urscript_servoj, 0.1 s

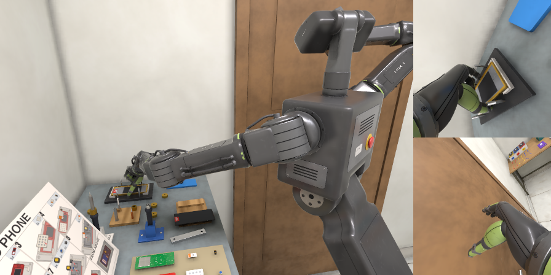R joints 34 144 30 141 -81 115 15, 217 -384 585, 82 -55 -15, -57 -80 -20, 96, tips 15 -12 123, 21 106 124, 4 106 125, -13 107 122, -28 104 102. L joints 66 32 -81 51 50 -32 -9, 707 313 28, 29 43 -85, -82 57 0, 46, tips 15 -6 125, 15 -89 125, 6 -45 63, -10 -43 56, -22 -42 51. Torso joints 433. Base. Camera -229 715 578, 69 -65 -32, -69 -73 -2
servoj([0.5924, 2.5161, 0.5269, 2.4578, -1.4143, 2.0055, 0.2632]) # right
rq_move(0) # right
set_thumb([0.015, -0.012, 0.123]) # right
set_index([0.021, 0.106, 0.124]) # right
set_middle([0.004, 0.106, 0.125]) # right
set_ring([-0.013, 0.107, 0.122]) # right
set_little([-0.028, 0.104, 0.102]) # right
servoj([1.1604, 0.5641, -1.4056, 0.8916, 0.8754, -0.5658, -0.1634]) # left
rq_move(132) # left
set_thumb([0.015, -0.006, 0.125]) # left
set_index([0.015, -0.089, 0.125]) # left
set_middle([0.006, -0.045, 0.063]) # left
set_ring([-0.010, -0.043, 0.056]) # left
set_little([-0.022, -0.042, 0.051]) # left
set_torso([0.433])
set_base([0.000, 0.000, 0.0000])

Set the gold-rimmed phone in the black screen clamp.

rq_move(122) # left
set_thumb([0.015, -0.004, 0.125]) # left
set_index([0.015, -0.090, 0.125]) # left
set_ring([-0.010, -0.044, 0.055]) # left
set_little([-0.021, -0.041, 0.051]) # left
